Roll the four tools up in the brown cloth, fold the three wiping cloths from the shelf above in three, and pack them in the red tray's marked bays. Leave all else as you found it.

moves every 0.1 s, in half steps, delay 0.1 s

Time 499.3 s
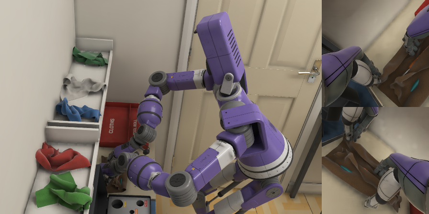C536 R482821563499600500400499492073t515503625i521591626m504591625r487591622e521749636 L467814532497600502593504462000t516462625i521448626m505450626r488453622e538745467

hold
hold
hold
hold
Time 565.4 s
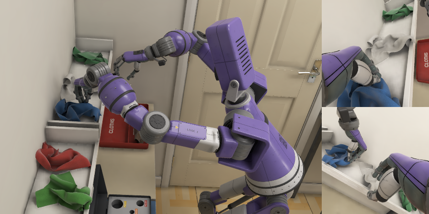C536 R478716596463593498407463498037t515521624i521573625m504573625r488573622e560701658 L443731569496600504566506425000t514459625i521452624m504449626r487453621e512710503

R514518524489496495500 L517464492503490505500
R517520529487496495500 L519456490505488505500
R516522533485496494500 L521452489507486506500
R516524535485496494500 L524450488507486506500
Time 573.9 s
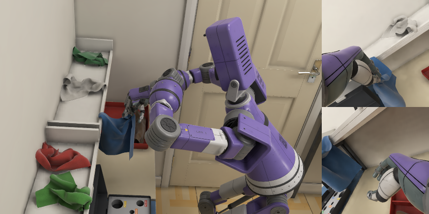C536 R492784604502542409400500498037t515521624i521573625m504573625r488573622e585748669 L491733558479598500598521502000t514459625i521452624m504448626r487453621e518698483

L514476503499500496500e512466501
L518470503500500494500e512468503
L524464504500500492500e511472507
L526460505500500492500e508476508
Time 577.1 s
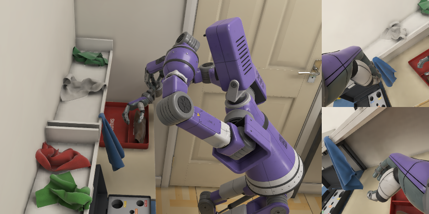C536 R492784604502542409400500498037t515521624i521573625m504573625r488573622e585748669 L511703561500600500600500502000t513460624i521452625m504450625r487449621e526678491

hold
Lt501496499i500499500
hold
hold
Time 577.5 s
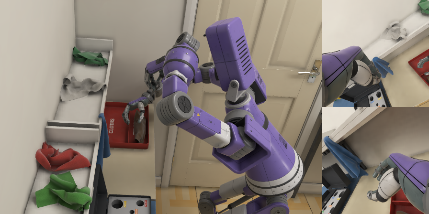C536 R492784604502542409400500498037t515521624i521573625m504573625r488573622e585748669 L511703561500600500600500502000t513459624i521451625m504450625r487449621e526678491

Lt501497499
Li501498500
hold
hold
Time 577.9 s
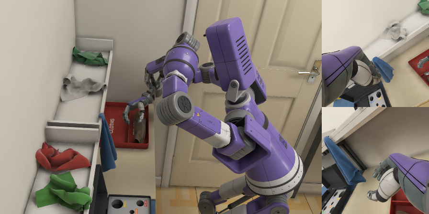C536 R492784604502542409400500498037t515521624i521573625m504573625r488573622e585748669 L511703561500600500600500502000t513459624i522451625m504450625r487449621e526678491

hold
hold
hold
hold
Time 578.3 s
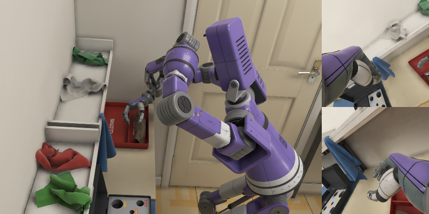C536 R492784603502542409400500498037t515521624i521573625m504573625r488573622e585748669 L511703561500600500600500502000t513459624i522452625m504450625r487449621e526678491

hold
hold
hold
hold
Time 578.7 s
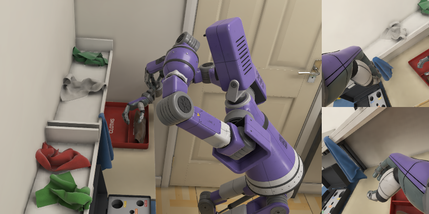C536 R492784604502542409400500498037t515521624i521573625m504573625r488573622e585748669 L511703561500600500600500502000t513459624i522452625m504450625r487449621e526678491

hold
hold
hold
hold
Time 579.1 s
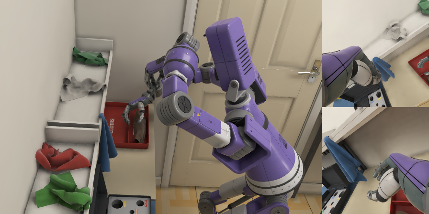C536 R492784603502542409400500498037t515521624i521573625m504573625r488573622e585748669 L511703561500600500600500502000t513459624i522452625m504450625r487449621e526678491

hold
hold
Lt501497499
hold
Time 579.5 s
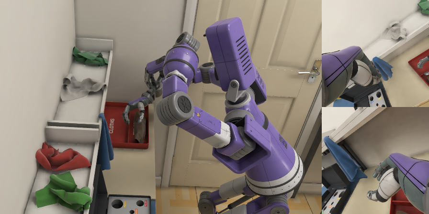C536 R492784604502542409400500498037t515521624i521573625m504573625r488573622e585748669 L511703561500600500600500502000t513459624i522452625m504450625r487449621e526678491

hold
hold
hold
hold
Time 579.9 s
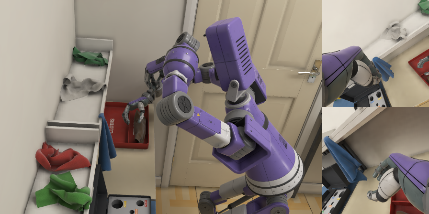C536 R492784603502542409400500498037t515521624i521573625m504573625r488573622e585748669 L511703561500600500600500502000t513460624i522452625m504450625r487449621e526678491

hold
hold
hold
hold
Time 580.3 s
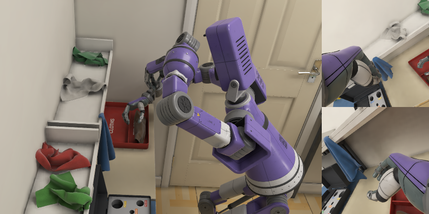C536 R492784604502542409400500498037t515521624i521573625m504573625r488573622e585748669 L511703561500600500600500502000t513460624i522452625m504450625r487449621e526678491

hold
hold
hold
hold
hold
hold
hold
hold
hold
hold
hold
hold
hold
hold
hold
hold
hold
Li501497500
hold
hold
hold
hold
hold
hold
hold
hold
hold
hold
hold
hold
hold
hold
hold
hold
hold
Li500497500
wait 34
Lt500498498
hold
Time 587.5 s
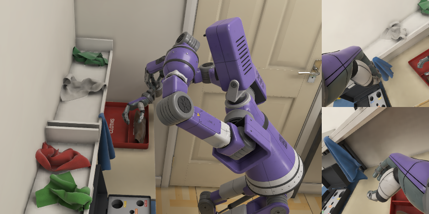C536 R492784604502542409400500498037t515521624i521573625m504573625r488573622e585748669 L511703561500600500600500502000t513460624i522452625m504450625r487449621e526678491

Lt500497498
R498500500498500500500 L499500498i501497500r500499500
R489498493 L496504491501500502500t501503500i501491501m500494500r500493501
R479498486498498500500 L492510483t501515501i501480502m499481502r500489501
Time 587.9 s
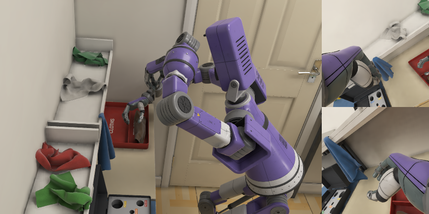C536 R492784603502542409400500498037t515521624i521573625m504573625r488573622e585748669 L511703561500600500600500502000t513460623i522452625m504450625r487449621e526678491

R467496477498496500500 L489514472501504504500t500522501i501477502m499481501r500479501
R457496473496494499500 L485518463499506506500i500482500m501487499r500483500
R449494466496494499500 L482520456500506506500t500510500i499490499m501491499e505520448
R443494465496494499500 L479522453500504506500t501503500
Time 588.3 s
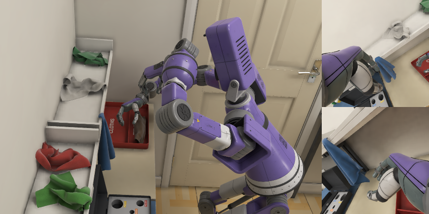C536 R485783599505540408400501495037t515521624i521573625m504573625r488573622e578750666 L508706555497600500600503499035t513480624i523428627m504432625r487429622e526682484

R441492464496492501500 L479524451500504506500t501500500m500496500
R441494464496492501500 L479526451500506506500i499500500
R441494464496494499500 L479524453500506508500
R442494462496494499500 L479522453500506508500
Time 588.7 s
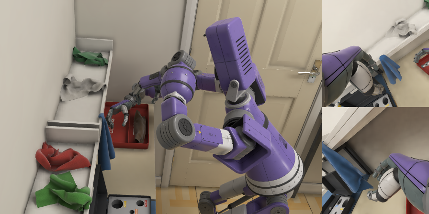C536 R473781591510537408401500489037t515521624i521573625m504573625r488573622e565753657 L503711545492600501600508495040t514481624i521426626m504427625r487427622e527687473

R444494461496494499500 L479524451500506506500t501499500
R449498456498496501500 L479524451500506506500i500501499
R462502447498498501500 L479524451500506506500
R475506438498498500500 L479522451500506508500
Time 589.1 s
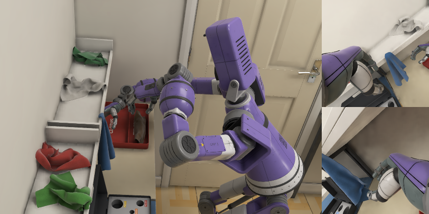C536 R462780583514534407401500485037t515521624i521573625m504573625r488573622e552754644 L499716535487599502599513491038t514480624i521427625m504427625r487427622e530695462

R486510432 L479524451500506508500e534532447
R495514433 L481522454500504506500
R499514440 L484520459500504506500
R498510450 L486518467501504504500
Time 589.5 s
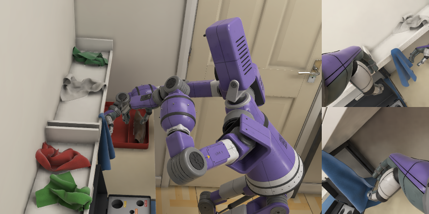C536 R459782569515534407401500484037t515521624i521573625m504573625r488573622e547756636 L494721526482598502598518488038t515480624i521427625m504427625r487427622e536702451

R499506463 L488514474501504504500
R499504473 L490508481
R499502487 L496504491
hold
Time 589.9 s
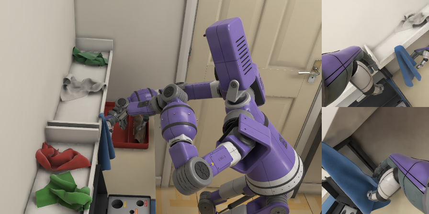C536 R459784562515534407401500484037t515521624i521573625m504573625r488573622e546757632 L492723521479598503597521485038t515480624i521427625m504427625r487427622e541706446

L500500500
hold
Rt500503500i500498500m500497500r500497500
Rt500505500i500496500m500495500r500495500
Rm500495500r500495500
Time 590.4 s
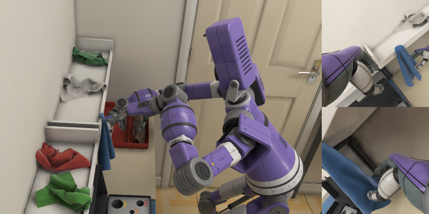C536 R459784562515534407401500484035t515522624i521572625m504572625r488572622e546757632 L492723521479598503597521486038t515480624i521427625m504427625r487427622e541706445

Rt500504500i500496500m500495500r500495500
Rt500503500i500496500m500495500r500495500
Rt500503500i500496500m500495500r500495500
Rt500503500i500496500m500495500r500495500
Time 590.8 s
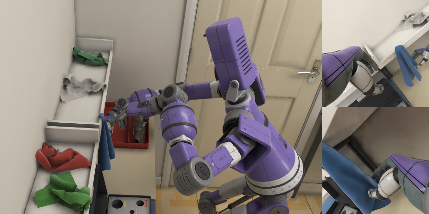C536 R459784562515534407401500484024t515527624i521567625m504565625r488565622e546757632 L492723521479598503597521486038t515480624i521427625m504427625r487427622e541706445

Rt500503500i500496500m500495500r500495500
Rt499503500i500496500m500495500r500495500
Rt499504500i500496500m500495500r500495500
Rt500504500i500496500m500495500r500495500
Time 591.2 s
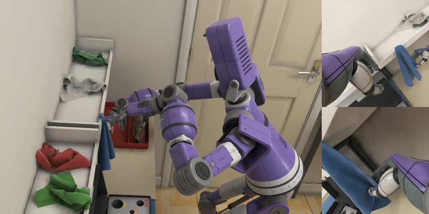C536 R459784562515534407401500484016t515530624i521562625m504559625r488559622e546757632 L492723521479598503597521486038t515480624i521427625m504427625r487427622e541706445

Rt500504500i500496500m500495500r500495500
Rt500504500i500496500m500494500r500495500
Rt500504500i500496500r500495500
Rt500504500i500495500m500494500r500494500
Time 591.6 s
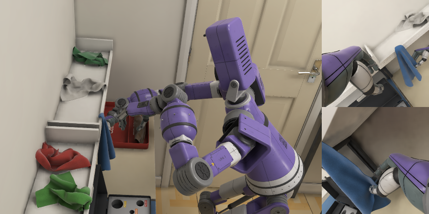C536 R459784562515534407401500484005t515535624i521558625m504552626r487553622e546757632 L492723521479598503597521486038t515480624i521427625m504427625r487427622e541706445

Rt500504500i500495500m500495500r500494500
Rt500504500i500495500
Rt500505500i500494500
Rt500507500i500494499
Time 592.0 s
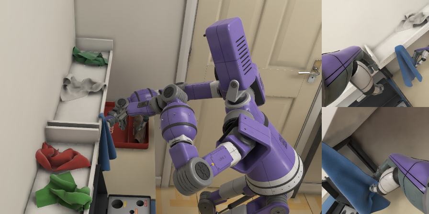C536 R459784562515534407401500484000t515537625i521553626m504549626r487547622e546757632 L492723521479598503597521486038t515480624i521427625m504427625r487427622e541706445

Rt500508499i500494498
Rt501513496i500492497m501495497
Rt502526489i499485494m501491495
Rt504538481i497478490m502488493
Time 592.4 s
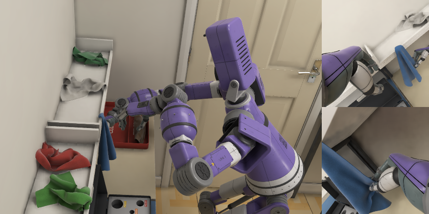C536 R459784562515534407401500484000t515537626i522552626m504549626r487547622e546757632 L492723521479598503597521486038t515480624i521427625m504427625r487427622e541706445

Rt504539480i496478489m502488493
hold
R500502500
Ri497477489
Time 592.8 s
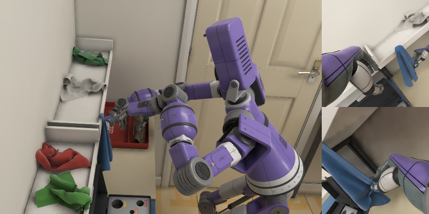C536 R459784562515534407401500484000t513541625i522551626m502547626r487546622e546757632 L492723521479598503597521486038t515480624i521427625m504427625r487427622e541706445

hold
hold
hold
hold
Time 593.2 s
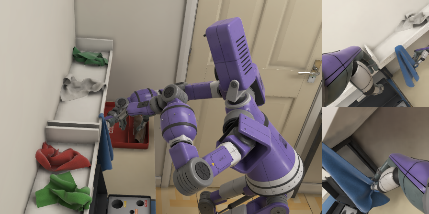C536 R459784562515534407401500484000t513541625i521550626m502547626r487546622e546757632 L492723521479598503597521486038t515480624i521427625m504427625r487427622e541706445

hold
hold
hold
hold
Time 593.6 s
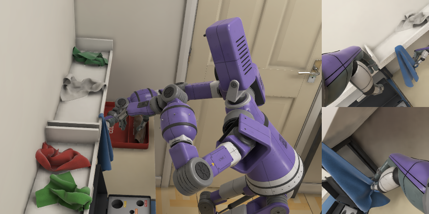C536 R459784562515534407401500484000t513541625i521550626m502547626r487546622e546757632 L492723521479598503597521486038t515480624i521427625m504427625r487427622e541706445

hold
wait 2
Re503512495
Re507520489
Re508524485
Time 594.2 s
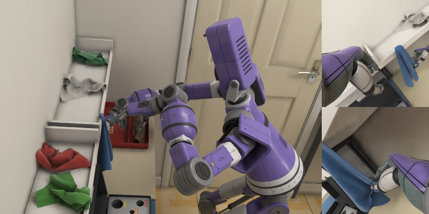C536 R459783562515534407401500484000t513541625i521550626m502547626r487546622e546758631 L492723521479598503597521486038t515480624i521427625m504427625r487427622e541706445

R503500503502500500500
R511496505503500503500e514514510
R518488509509502506500e521510530
R530480514511504507500e529500549
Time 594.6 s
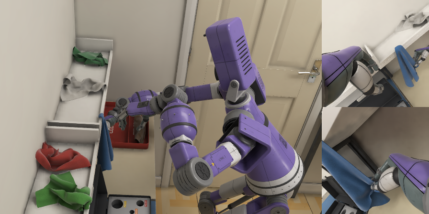C536 R460783562515535407401500484000t513541625i521550626m502547626r487546622e548761631 L492723521479598503597521486038t515480624i521427625m504427625r487427622e541706445

R537472518514504510500
R542466521515504512500
R546466520517504513500
R546466520518504511500
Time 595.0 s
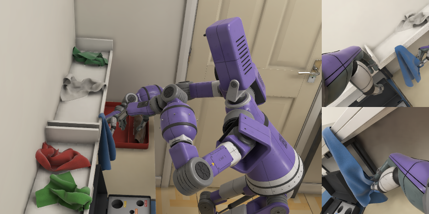C536 R467779566509545411401495487000t513541625i521550626m502547626r487546622e554759642 L492723521479598503597521486038t515480624i521427625m504427625r487427622e541706445

R548466521518502511500
R546466520517502513500
R545464520517504513500
R543462517517504513500
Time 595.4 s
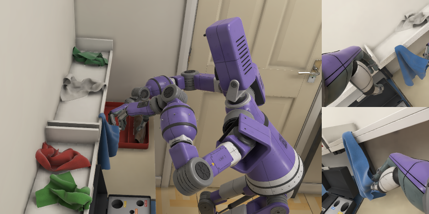C536 R476772570503556417401488489000t513541625i521550626m502547626r487546622e561751655 L492723521480598503597521486038t515480624i521427625m504427625r487427622e541706445

R536458513518504511500
R525450508518506511500e512458524
R513446505518508509500
R507442504518508509500
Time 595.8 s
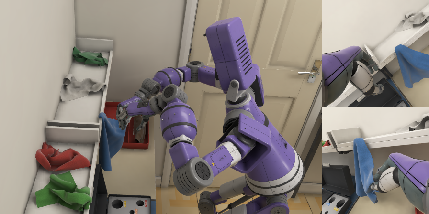C536 R483764573494566425402481491000t513542625i521550626m502548626r487546622e565742662 L492723521480598503597521486038t515480624i521427625m504427625r487427622e541706445

R504442501518508511500
R502440500518510511500
R504442501518510511500
R504442501518508511500
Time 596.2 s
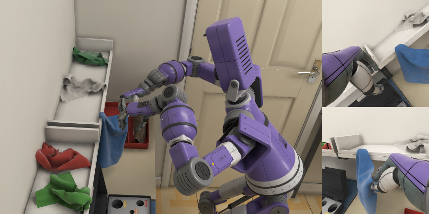C536 R484752574484574435403475494000t513542624i521550626m502548626r487546622e564736663 L492723521480598503597521486038t515480624i521427625m504427625r487427622e541706445

R504442501518508511500
R504442499518510511500e483460494
R502442499518510511500
R500444498520508511500
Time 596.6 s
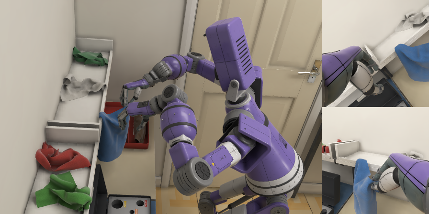C536 R484741575474580446405468497000t513542624i521550626m502548626r487546622e562730662 L492723521480598503597521486038t515480624i521427625m504427625r487427622e541706445

R495442495518508511500
R486444488516508510500
R478444482515508512500
R472448479513508514500e469452467
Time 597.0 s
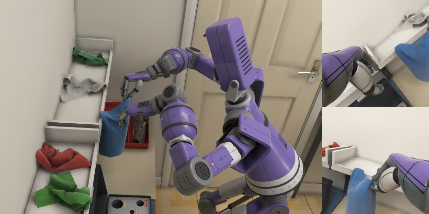C536 R483729574465584458408461498000t513542624i521550626m502548626r487546622e557722659 L492723521479598503597521486038t515480624i521427625m504427625r487427622e541706445

R469448476513506514500
R467448475511506513500
R467452475512508511500
R467448475513508514500
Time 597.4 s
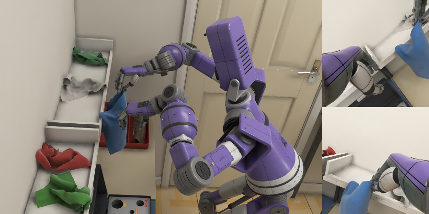C536 R476718570456584468412453498000t513542624i521550626m502548626r487547622e550714652 L492723521479598503597521486038t515480624i521427625m504427625r487427622e541706445

R467448475513508514500
R465450475513506514500e479462460
R463458474512508511500
R457464473514508512500
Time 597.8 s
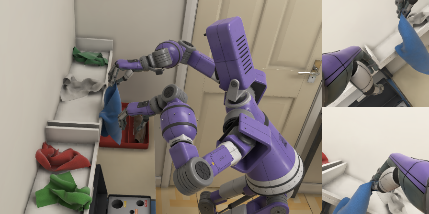C536 R469708565447582478416446498000t513543624i521550626m502548626r487547622e544707642 L492723521479598503597521486038t515480624i521427625m504427625r487427622e541706445

R452470469514510512500
R448478470514510512500
R451484473512510509500
R457488475510510509500
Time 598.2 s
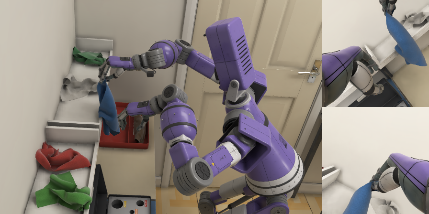C536 R459701560440580489420440498000t513543624i521550626m502548626r487547622e539701631 L492723521479598503597521486038t515480624i521427625m504427625r487427622e541706445

R466490481508508508500
R473492485507506506500
R484496492505502503500
R493498496
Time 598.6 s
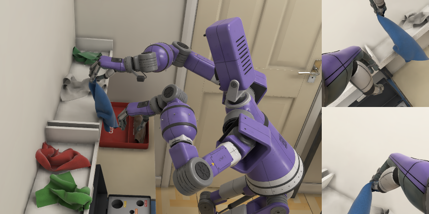C536 R451699556436577498423436498000t513543624i521550626m502548626r487547622e536700622 L492723521479598503597521486038t515480624i521427625m504427625r487427622e541706445

R498500500500500502500
hold
R500500500
hold
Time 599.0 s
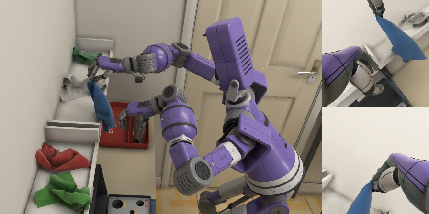C536 R450699556436576499424435498000t513543624i521550626m502548626r487547622e536700621 L492723521479598503597521486038t515480624i521427625m504427625r487427622e541706445

hold
hold
hold
hold
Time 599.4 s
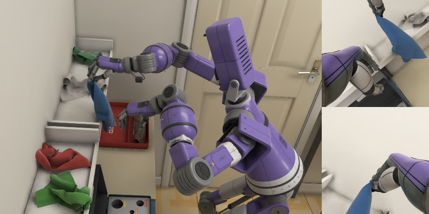C536 R450699556435576499424435498000t513543624i521550626m502548626r487547622e536700621 L492723521479598503597521486038t515480624i521427625m504427625r487427622e541706445

hold
R498496500
R496490499
R496488499
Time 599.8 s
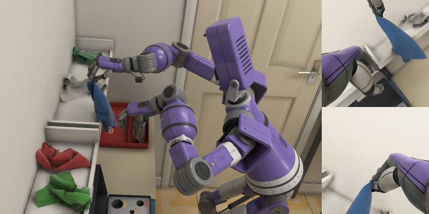C536 R450699556436576499424436498000t513543624i521550626m502548626r487547622e536699621 L492723521479598503597521486038t515480624i521427625m504427625r487427622e541706445

R498488501e503488497
R496488501e503484495
R496488501e501490494
R496488499
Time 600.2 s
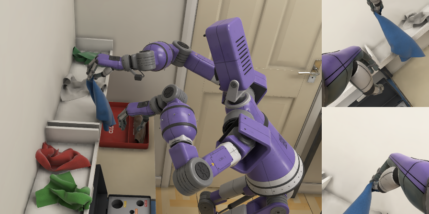C536 R449696556436576499424436498000t513543624i521550625m502548626r487547622e537697620 L492723521480598503597521486038t515480624i521427625m504427625r487427622e541706445

R496488501
R496486501
R498486500
R498486500
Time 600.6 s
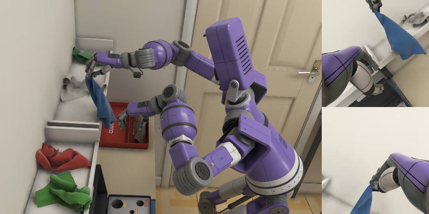C536 R448694556436576499424436498000t513543624i521550625m502548626r487547622e537696619 L492723521479598503597521486038t515480624i521427625m504427625r487427622e541706445

R496486499
R496486501
R498484500
R500500500
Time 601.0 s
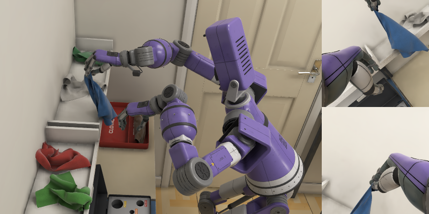C536 R447692556436577499423436498000t513543624i521549625m502549626r487547622e537696618 L492723521480598503597521486038t515480624i521427625m504427625r487427622e541706445

R504502501
hold
hold
hold
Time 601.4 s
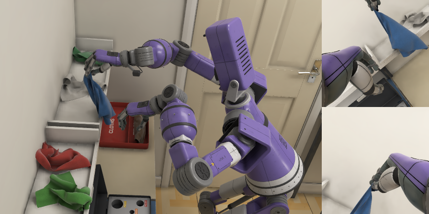C536 R448692556435576499424435498000t513544624i521549625m502549626r487546622e536696618 L492723521479598503597521486038t515480624i521427625m504427625r487427622e541706445

hold
hold
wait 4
R497504505
R489512512
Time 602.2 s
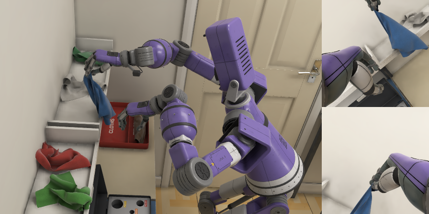C536 R448692556435576499424435498000t513543624i521549625m502549626r487546622e536696618 L492723521480598503597521486038t515480624i521427625m504427625r487427622e541706445

R479522517
R472530522500502502500
R466538528
R462542529500500502500
